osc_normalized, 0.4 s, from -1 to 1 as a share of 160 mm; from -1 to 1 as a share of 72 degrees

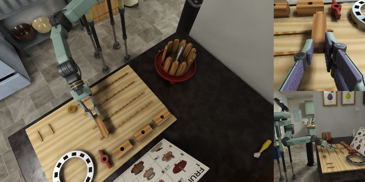R 853 -425 845, 88 0 -47, 0 -100 0, 19. Base. Camera 1126 -355 1551, -34 22 -91, 53 85 0

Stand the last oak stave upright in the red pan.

[-0.088, 0.495, 0.256, 0.031, 0.167, -0.229, 1.00, 0.000, 0.000, 0.000]
